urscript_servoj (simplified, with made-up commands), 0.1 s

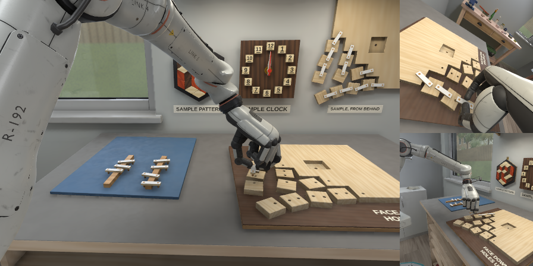R joints 46 26 90 -58 75 78, 415 -521 61, 5 5 -100, -60 -80 -7, 0, tips 24 51 155, 26 79 157, 9 64 89, -15 61 79, -31 59 72. Torso joints 524. Base. Camera -145 -185 389, 90 -28 -32, -30 -95 -1
servoj([0.7968, 0.4616, 1.5626, -1.0094, 1.3045, 1.3534])
rq_move(255)
set_thumb([0.024, 0.051, 0.155])
set_index([0.026, 0.079, 0.157])
set_middle([0.009, 0.064, 0.089])
set_ring([-0.015, 0.061, 0.079])
set_little([-0.031, 0.059, 0.072])
set_torso([0.524])
set_base([0.000, 0.000, 0.0000])

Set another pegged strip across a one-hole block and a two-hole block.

servoj([0.8025, 0.4805, 1.5553, -1.0234, 1.3120, 1.3816])
set_thumb([0.025, 0.058, 0.152])
set_index([0.027, 0.073, 0.154])
set_little([-0.030, 0.059, 0.072])
set_base([0.000, 0.000, 0.0001])
